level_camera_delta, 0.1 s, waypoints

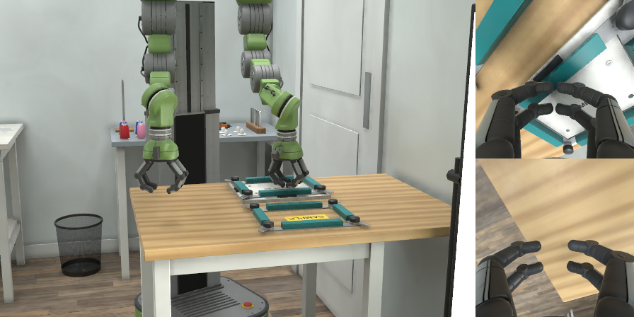R -208 434 1627, 0 100 0, 99 0 -15, 37, tips 18 -26 130, 18 26 131, -18 26 131, -18 -26 130. L 157 473 1840, 5 100 7, -85 1 53, 3, tips 18 9 131, 18 -9 130, -18 -9 130, -18 9 130. Base. Camera 509, 0 20 98, 100 0 0

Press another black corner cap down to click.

R501501499500498500501i500500500m500500500r500501500 L515492502500500500502t500500500i500499500m500499500r500501500 B500500500
